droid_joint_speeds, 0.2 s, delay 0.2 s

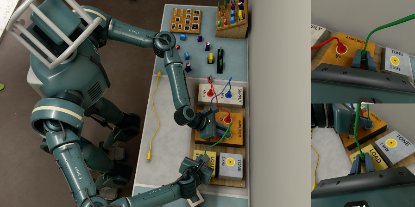R joints 75 59 -90 88 -49 43 -65, 540 -198 868, 26 75 -61, 94 -34 -1, 14. L joints 83 -5 -102 68 -148 73 94, 623 -76 870, 80 7 -60, 8 -100 0, 14. Torso joints 335. Base. Camera 482 -697 2070, -11 51 -85, 99 12 -5

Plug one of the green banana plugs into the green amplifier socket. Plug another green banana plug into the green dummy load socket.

[0.00, 0.06, 0.01, 0.03, 0.01, 0.03, -0.02, 0.74, 0.04, 0.04, 0.02, 0.18, 0.01, 0.12, 0.05, 0.77, 0.000, 0.000, 0.000, 0.00]
